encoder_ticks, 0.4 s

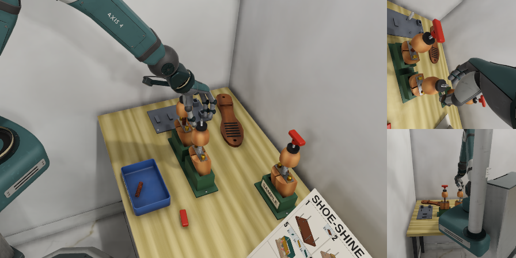R joints 40 25 117 2 -34, 464 -349 1048, -17 -30 -94, 97 -23 -10, 44, tips 16 17 125, 21 76 126, 4 76 125. Torso joints 743. Base. Camera -188 -633 1687, 65 31 -69, 46 -89 4
2505,2338,3374,2072,1657,44,16,17,125,21,76,126,4,76,125,743,0,0,2048

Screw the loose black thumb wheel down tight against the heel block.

2477,2347,3283,2313,1126,44,16,17,125,21,77,126,4,76,125,743,0,0,2048
